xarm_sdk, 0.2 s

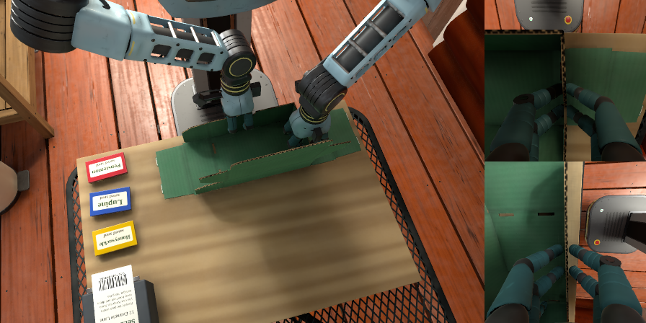R 348 -38 790, 9 0 -100, -100 -1 -9, 7, tips 19 -10 131, 19 13 130, -19 13 130, -19 -10 131. L 419 105 770, -4 0 -100, -1 100 0, 0, tips 19 7 130, 19 -8 129, -19 -7 128, -19 7 128. Base. Camera 773 -133 1560, -39 10 -92, 24 97 0
right.set_servo_cartesian([348.1, -37.7, 789.7, -174.6, -0.3, -89.5])
right.set_gripper_position(54)
right.move_thumb(18.5, -10.5, 130.5)
right.move_index(18.6, 12.8, 130.1)
right.move_middle(-18.6, 13.2, 130.2)
right.move_ring(-18.6, -9.8, 130.6)
left.set_servo_cartesian([418.8, 105.4, 769.8, 179.8, -2.4, -179.4])
left.set_gripper_position(0)
left.move_thumb(18.6, 6.5, 129.8)
left.move_index(18.6, -7.6, 129.2)
left.move_middle(-18.6, -7.2, 128.1)
left.move_ring(-18.6, 6.8, 128.1)
base.move(0.0, 0.0, 0.0)

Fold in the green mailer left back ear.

right.set_servo_cartesian([346.1, -37.7, 806.3, -174.6, -0.3, -89.5])
right.set_gripper_position(497)
right.move_thumb(18.5, -42.5, 130.5)
right.move_index(18.6, 45.8, 130.1)
right.move_middle(-18.6, 46.2, 130.3)
right.move_ring(-18.6, -42.8, 130.6)
left.set_servo_cartesian([418.9, 104.7, 763.4, 179.8, -2.4, -179.5])
left.move_thumb(18.5, 0.3, 127.1)
left.move_index(18.6, 6.5, 121.5)
left.move_middle(-18.6, 4.6, 122.2)
left.move_ring(-18.6, -5.2, 121.9)
base.move(-0.1, -0.2, 0.0)
